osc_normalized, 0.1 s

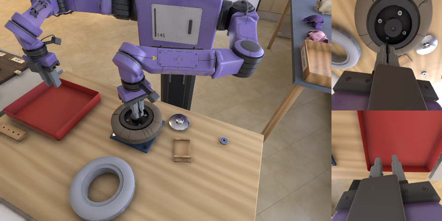R 431 -420 172, 0 0 -100, 0 -100 0, 25. L 490 -58 154, 0 0 -100, -73 68 0, 8. Base. Camera 898 123 637, -67 -13 -73, -22 98 2

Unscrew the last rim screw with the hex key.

[0.000, 0.000, 0.000, 0.000, 0.000, 0.000, 0.48, -0.001, -0.003, 0.002, 0.004, -0.002, -0.356, 1.00, 0.000, 0.000, 0.000]
